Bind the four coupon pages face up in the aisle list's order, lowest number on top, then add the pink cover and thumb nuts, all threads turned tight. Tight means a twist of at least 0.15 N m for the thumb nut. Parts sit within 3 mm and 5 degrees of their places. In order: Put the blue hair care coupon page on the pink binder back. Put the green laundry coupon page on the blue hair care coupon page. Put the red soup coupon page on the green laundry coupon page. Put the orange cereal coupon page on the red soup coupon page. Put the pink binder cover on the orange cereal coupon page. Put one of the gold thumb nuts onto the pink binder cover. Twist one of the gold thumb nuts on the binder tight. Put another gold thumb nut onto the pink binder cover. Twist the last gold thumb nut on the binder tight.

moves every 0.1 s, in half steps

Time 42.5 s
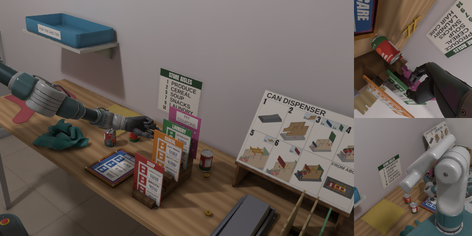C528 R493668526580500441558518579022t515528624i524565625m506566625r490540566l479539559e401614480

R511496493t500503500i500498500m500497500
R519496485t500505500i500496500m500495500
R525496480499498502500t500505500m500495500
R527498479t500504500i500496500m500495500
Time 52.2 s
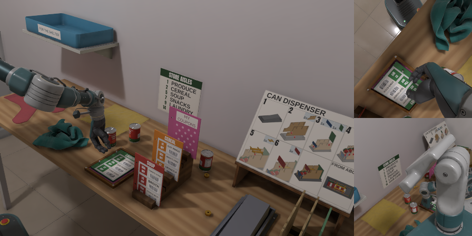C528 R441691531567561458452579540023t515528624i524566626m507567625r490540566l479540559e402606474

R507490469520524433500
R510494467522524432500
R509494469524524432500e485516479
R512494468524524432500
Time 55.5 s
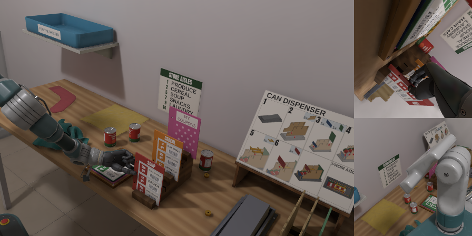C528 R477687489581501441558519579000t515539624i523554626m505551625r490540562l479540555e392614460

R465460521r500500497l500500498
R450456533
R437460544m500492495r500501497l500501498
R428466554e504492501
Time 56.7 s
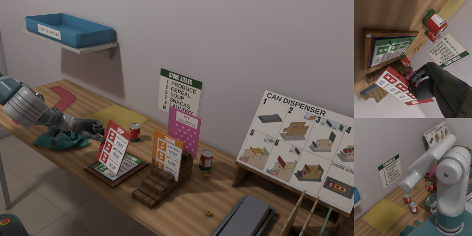C528 R440673519583505444550542576000t514539624i523553626m506552625r490542556l478542551e394612461

R497520530454490549500
R499524531451490552500
R501522532451488552500
R501522532451488552500
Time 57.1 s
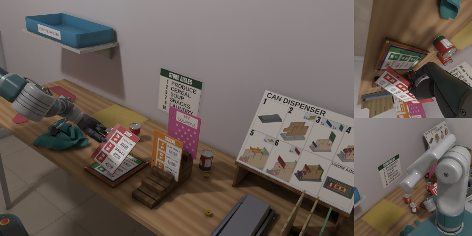C528 R441679525583516447521579557000t514539624i523553626m506552625r490542556l478542551e398611468

R500522529451490552500
R500522529452490550500e521504569
R500520527457490546500
R499516525463492539500
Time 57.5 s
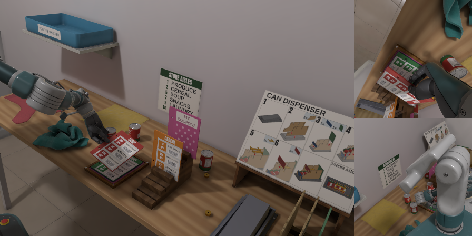C528 R441684532579527446486595526000t514539624i523553626m506552625r490542556l478542551e402612482

R497512516472494529500
R497506510484496518500
R497502503493498508500
hold
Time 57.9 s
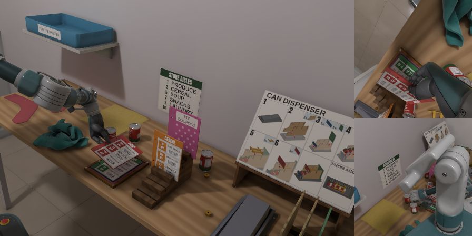C528 R441687534577531444470595512000t514539624i523553626m506552625r490542556l478542551e403613489

hold
R498498501
Rt502519492r500501499
R498502499502500501500t502517494i498489495m500492496
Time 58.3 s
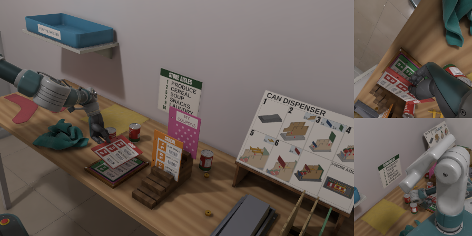C528 R441687534577532444470595512000t514539624i523553626m506552625r490543556l478542551e403613489

R498508499505500504500t502516494i498490495
R496516499510500509500t502515495i498491496m500493497
R496522499514500515500i498493497
R498526499518500516500t502515494m500494497
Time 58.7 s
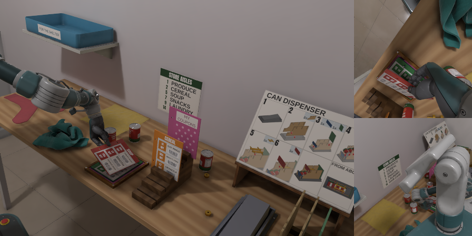C528 R441691534574542447463591520000t514538624i524552625m506552625r490543556l478542550e402614487

R498528499520500516500t502515495
R496528499518500518500i498493497
R498524499516500517500
R498520499511500512500
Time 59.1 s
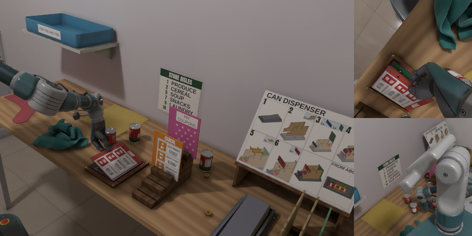C528 R441697535568557453452582531000t515539624i524553625m507553625r490543556l478542550e401614483

R498516499508500509500t502513495i497491496
R498510499507500506500
R498506499503500505500
Rt502512496
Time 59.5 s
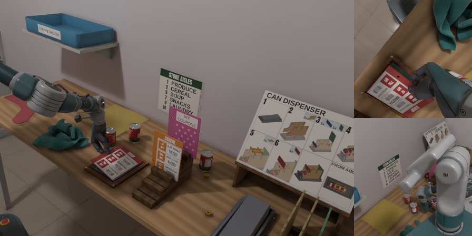C528 R441700534565561455449579533000t515539624i523554625m507553626r490543556l478542550e401615482

hold
hold
R498502501
R496504501500498500500
R496510501
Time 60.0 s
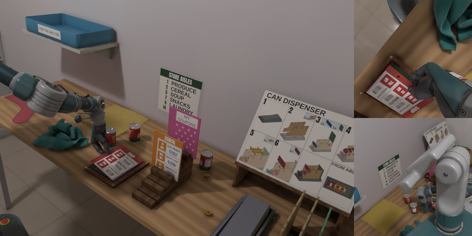C528 R441701535566561456448579533000t515539624i523554625m507553626r490543556l478542550e401615483

R496514499
R498514499
R498510499
hold
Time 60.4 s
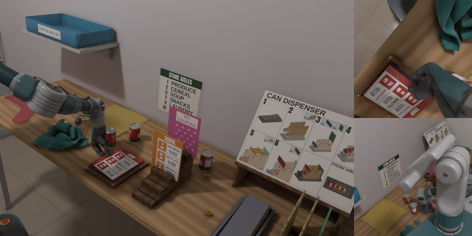C528 R441704535566561456448579532000t515539624i523554626m507553626r490543556l478542550e400616484

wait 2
R498498499t501506498i499495498m499496498
R498496499t500499500i500499500m500499500
R501494498502500501500i500501500m500501500
R501492498t500498500i500501500m500502500
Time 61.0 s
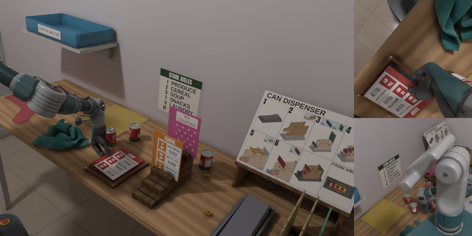C528 R441703534566561456448579533002t515538624i524556626m507555626r490543556l478542550e400616483

R498492501505500506500t500498500i499502499m500502499
R492494506507500511500t500497500i500502499m500502499
R487496509511500514500t500494500i500505499m500506499r500499504l500499503
R485498508512500516500t500494501
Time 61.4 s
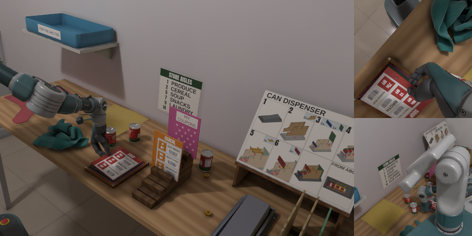C528 R440703536560569460442573537011t515534624i524560625m507559625r490542558l478541552e400615481

R488500505515500521500t500497500i500503500m499503500r500498507l501498506
R493502502518500524500t500500501r500500504l500499503
R498502499518500524500t500501500r500501503
R499502498517500522500i500499500r500500502l500500502
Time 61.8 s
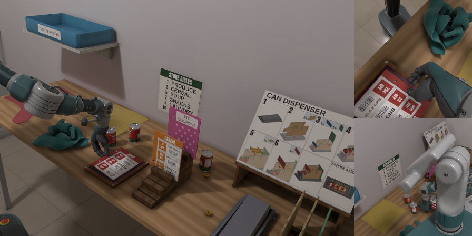C528 R438704537548582470431557545014t515532625i524561625m506561625r490542563l478540556e400615479

R501500496512500514500r500500502
R502500494506500508500
R501500496r500499501l501500502
Rr500499501
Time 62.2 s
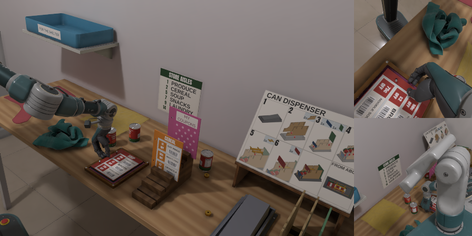C528 R439704536543586473428551547014t515532624i524561625m506561625r490541565l478540558e400615478

R498498499
R498498499r500499501
hold
Rl500499501
R498496501t500497500i500504500m500503500
R498486499493498496500t500496500i500505500m500505500e507488506
R498472499486496490500
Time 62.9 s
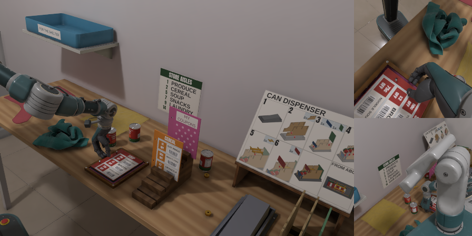C528 R439703536544585472428552546018t515530624i524563625m506563625r490540566l478539560e400614478

R502452499481496480500
R505440497479500467500
R511438497485506454500
R518446495498514445500
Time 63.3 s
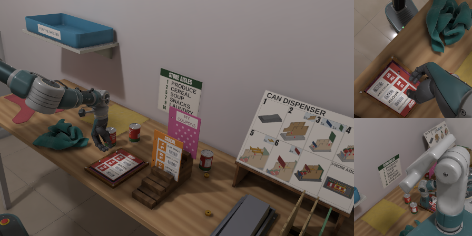C528 R442691535562569461443573538022t515528624i524565625m506566625r490540566l478539560e402609477

R525456493510520438500
R527464493519524435500
R528468496524526434500
R530466496524524432500
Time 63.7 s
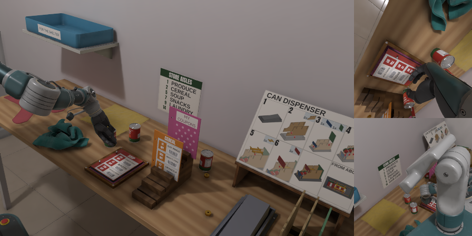C528 R449682533580540455488584554022t515528624i524565625m506566625r490540566l478539560e400608471

R532466499525524430500
R534468498526524433500
R545474488527522437500
R559482476529518444500
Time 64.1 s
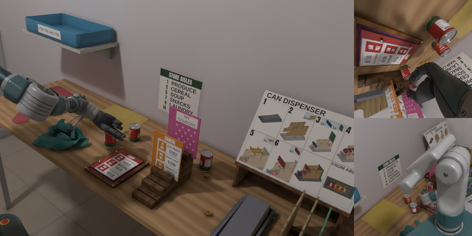C528 R457674531583511445536566566022t515528624i524565625m506566625r490540566l478539560e398614472

R577492460533512451500e493510494
R591498448537506461500e495504490
R594504444534502468500e495504490
R584506450533500474500
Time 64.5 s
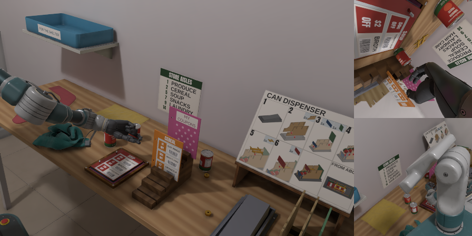C528 R475674521580501440556534576022t515528624i524565625m506566625r490540566l478539560e396616470

R561504464524498482500
R537502475514498488500
R516500488508500494500
R503498497502500499500
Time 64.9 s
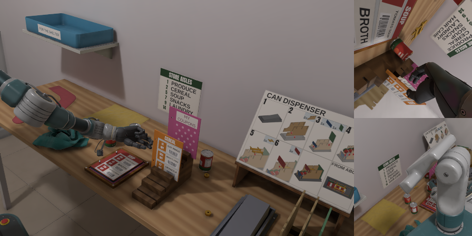C528 R485675516581501441558518579022t515528624i524565625m506566625r490540566l478539560e396617470

hold
hold
R504498495
R511498491t500503500i500498500m500497500
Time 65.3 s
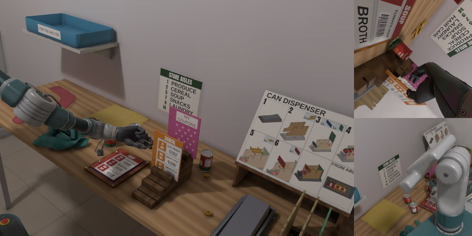C528 R486675515581501441558518579022t515528624i524565625m506566625r490540566l478539560e396617470

R520496483498500499500t500505500i500496500m500495500
R527496481t500505500m500495500
R527496479t500505500i500496500m500495500
R522498482499500502500t500504500i500496500m500495500
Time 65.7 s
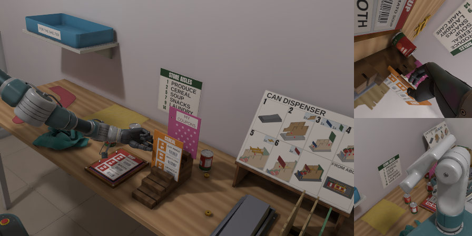C528 R491674511581500441558519579012t515534624i524561625m506560625r490540566l478539560e396617470

R514498488t500504500i500496500m500495500
R506496493t500504500i500496500m500494500
Rt500504500i500496500m500494500
Rt500504500i500496500m500495500
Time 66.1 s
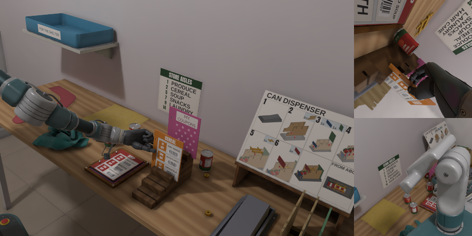C528 R494674509581501441558520579003t515538625i524557625m506554626r490540566l478539560e396617470

Rt500500499i500495500m500499499
Rt501506498i499498499m500497498l500500499
R495494503t501515494i498495497m499493496r500501498l501501498
R490486505t502523491i498492496m499490495r500500497l501500497
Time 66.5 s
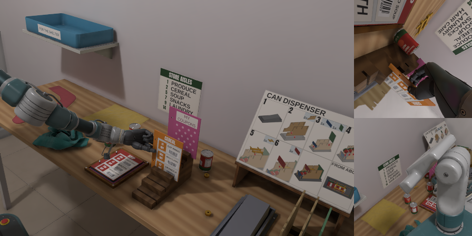C528 R494674510581501441558520579000t515539624i523555625m507552625r490540566l478539559e396617470

R480474513t502523490i498490496m499489494r500500497l501501497
R469464520t502522491r500500497
R453462532t502521491r500500497l501500497
R439466544r500500497l500500498e503488497
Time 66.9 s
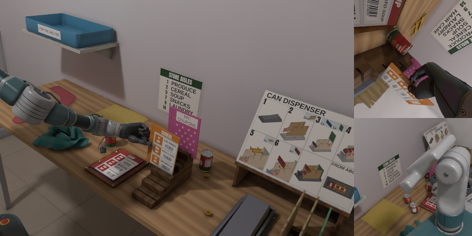C528 R488668514581501441558520579000t516540624i523555625m508552625r490540562l479540556e396614467

R423480554r500500497l500500498e503498505
R415488562r500501497l500500498e500512513
R409496567e500522521
R410496565498500499500i498491496r500501498l500501498e500524527
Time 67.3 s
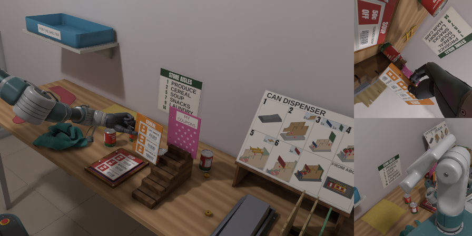C528 R471665527581501441558520579000t516540624i523555625m508552625r490541558l479540553e396615469

R417502555492500506500e501520525
R427508543483498516500
R442516527472494529500i498492497m497489494r500501499l500501499
R455524512463492539500
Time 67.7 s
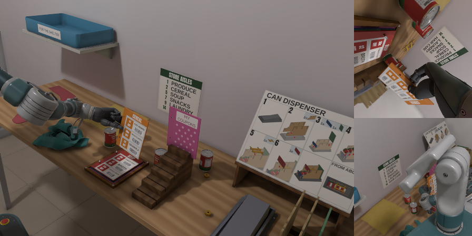C528 R455667536582504443552536577000t516540624i523555625m508552625r490541557l478541552e397618473

R465528500455490547500
R470532495451488552500r499501499
R473532494449488554500
R473532494448490555500e515486525
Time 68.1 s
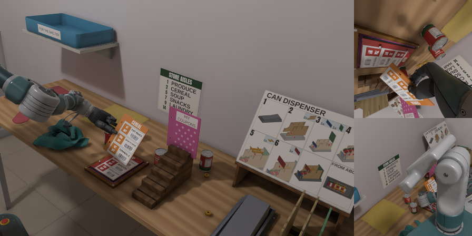C528 R449675536583514446526575561000t515540624i523555625m506552625r490542556l478541551e398615474

R470532495448490555500e514490536
R472530496451490554500e511498539
R475530495454490549500e508504542
R476526495460492542500
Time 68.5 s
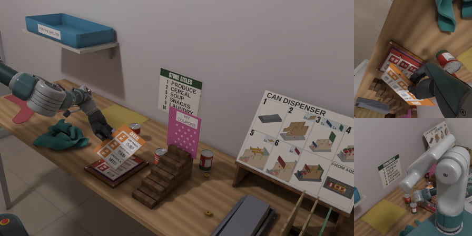C528 R444682535579526445488595529000t515540624i523555625m506552625r490542556l478541551e401614483

R482518497472494531500
R488510498482496520500t501520491r500501500
R494504498491498510500
hold
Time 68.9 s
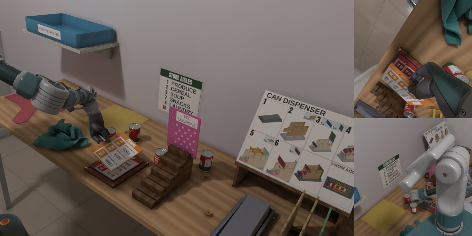C528 R441686534577531444471595514000t515540624i523555625m506552625r490543556l478541551e401615488

hold
hold
R498502501501500502500t500518493i499492497
R498508499502500507500t500516494i500493497m499490495
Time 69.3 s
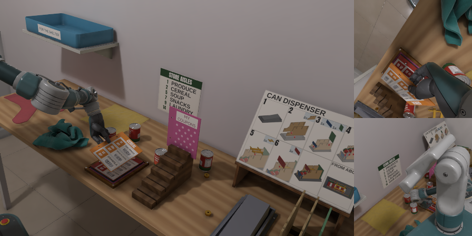C528 R442686534576533444470594514000t515540624i523555625m506552625r490543556l478541551e401615488

R498516499504498514500t500515495
R499522498506494521500t500515495i499495498m499491495
R501528498507494525500t500515495i499496499
R501532496507494525500i499497499
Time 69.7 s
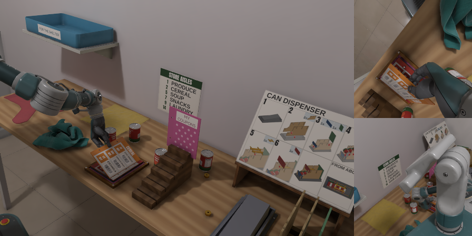C528 R442692534572547448455588517000t515539624i524555625m507552625r490543556l478541551e401616487

R501532498508494523500t500514495m499492496
R501526498508496521500i499495498
R498522499508498515500
R498518499507500511500t500512495
